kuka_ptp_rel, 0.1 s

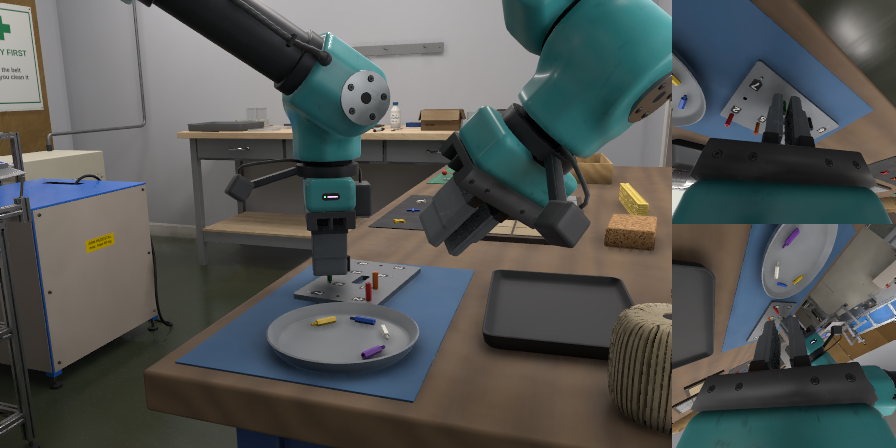R joints -5 50 72 25 66 -61, 704 -113 104, -12 67 -73, -79 38 48, 14. L joints -17 60 71 -23 57 164, 756 63 30, 0 0 -100, 74 68 0, 7. Camera 249 -349 224, 77 60 -22, 62 -79 -2

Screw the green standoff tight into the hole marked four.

L: PTP_REL {A1 0.01, A2 -0.01, A3 0.00, A4 0.03, A5 -0.01, A6 -6.86}
L: GRIP(4.8)
